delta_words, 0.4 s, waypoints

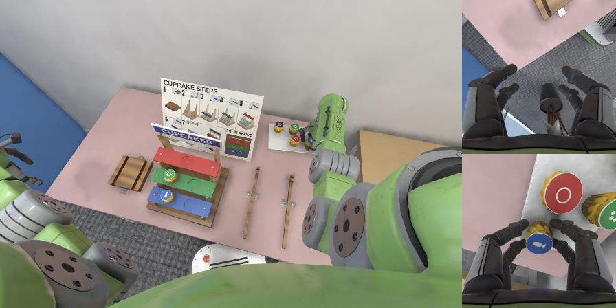R 364 793 488, 1 100 0, -24 0 97, 32, tips 18 -23 147, 18 25 146, -18 23 147, -18 -24 147. L -615 561 233, 0 100 0, 67 0 -74, 71, tips 18 44 146, 18 -43 146, -18 -44 147, -18 44 146. Base. Camera 827, 0 88 48, 100 0 0

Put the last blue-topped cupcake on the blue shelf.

R right 1 up 1 ccw 1 close 9t500505499i500496500m500494499r500505499 L left 1 open 1t500500500i500499500m500500500r500500500 B500499500
